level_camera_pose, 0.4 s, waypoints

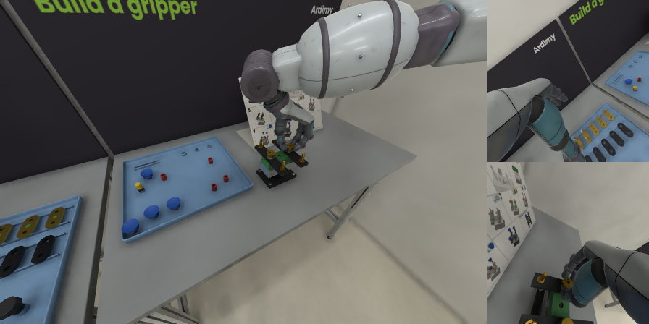R 154 315 440, 4 100 1, 98 -4 20, 18, tips 20 38 153, 33 76 154, 9 77 154. L -618 85 112, 0 100 0, 26 0 -97, 119, tips 21 14 152, 30 -130 154, 6 -130 154. Base. Head -15 42. Camera 442, 0 67 75, 100 0 0
R539579360504600501598496520018t500500500i500500500m500500500 L345521278500600500526500403119t500500500i500500500m500500500 B500500500 E500500

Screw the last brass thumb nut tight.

R539579360504600502593496537021t500499500i500501500m500501500 E501500
